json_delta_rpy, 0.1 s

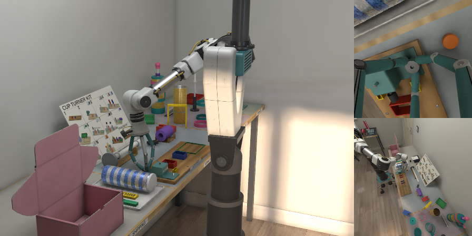R 417 -335 37, -17 2 -99, 52 -84 -11, 18, tips 0 -16 198, 13 3 197, -12 12 199. Base. Camera -334 1516 869, 30 -91 -30, -95 -32 0

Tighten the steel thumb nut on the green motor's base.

{"arm": {"position": {"x": 0.4, "y": -0.2, "z": 0.1}, "rotation": {"roll": 0.0, "pitch": 0.1, "yaw": 0.4}, "grip": 0.24, "thumb": {"thumb_x": 0.0, "thumb_y": -8.0, "thumb_z": 3.6}, "index": {"index_x": 10.9, "index_y": 0.3, "index_z": 6.0}, "middle": {"middle_x": -5.7, "middle_y": 10.3, "middle_z": 7.5}}}
